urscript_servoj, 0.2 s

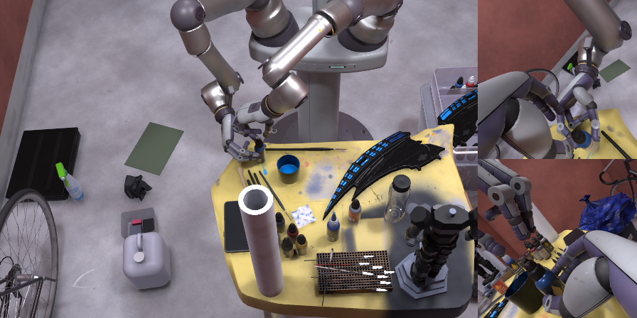R joints 11 51 134 -39 -73 57, 548 -123 49, 30 92 -26, 95 -30 5, 26, tips 17 29 136, 24 72 138, 6 70 137, -11 30 87. L joints -31 60 48 17 68 -72, 551 -119 148, 1 0 -100, 12 99 1, 40, tips 17 -23 137, 25 -80 138, 6 -80 138, -11 -30 88. Camera 1478 159 1423, -53 -20 -82, -19 98 -11
servoj([0.1876, 0.8973, 2.3309, -0.6823, -1.2757, 1.0014]) # right
rq_move(193) # right
set_thumb([0.017, 0.029, 0.136]) # right
set_index([0.024, 0.072, 0.138]) # right
set_middle([0.006, 0.070, 0.137]) # right
set_ring([-0.011, 0.030, 0.087]) # right
servoj([-0.5329, 1.0527, 0.8333, 0.3025, 1.1784, -1.2550]) # left
rq_move(158) # left
set_thumb([0.017, -0.023, 0.137]) # left
set_index([0.025, -0.080, 0.138]) # left
set_middle([0.006, -0.080, 0.138]) # left
set_ring([-0.011, -0.030, 0.088]) # left

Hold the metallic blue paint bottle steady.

rq_move(233) # right
set_thumb([0.020, 0.064, 0.123]) # right
set_index([0.022, 0.053, 0.132]) # right
set_middle([0.005, 0.053, 0.129]) # right
set_ring([-0.011, 0.029, 0.082]) # right
rq_move(159) # left
set_index([0.025, -0.079, 0.138]) # left
set_ring([-0.011, -0.031, 0.088]) # left
